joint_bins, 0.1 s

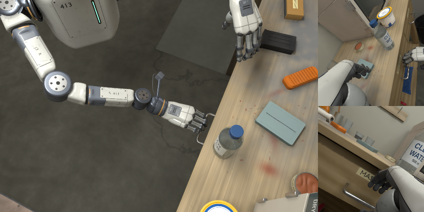R joints 71 -8 -108 64 -13 -21 108, 480 273 70, 25 50 -83, 57 62 55, 48, tips 15 15 124, 21 78 125, 4 78 125, -12 79 122, -28 81 109. L joints 13 79 33 108 83 -101 12, 363 405 325, 0 0 -100, -100 0 0, 96, tips 15 12 123, 21 -106 124, 4 -106 125, -13 -107 122, -28 -104 102. Torso joints 516. Camera 759 66 985, -38 10 -92, 31 95 -3

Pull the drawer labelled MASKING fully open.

126 126 129 124 126 129 128 102 128 129 128 128 127 128 128 127 128 128 127 128 128 127 128 128 128 128 128 128 128 128 255 128 128 128 128 128 128 128 128 128 128 128 128 128 128 128 128
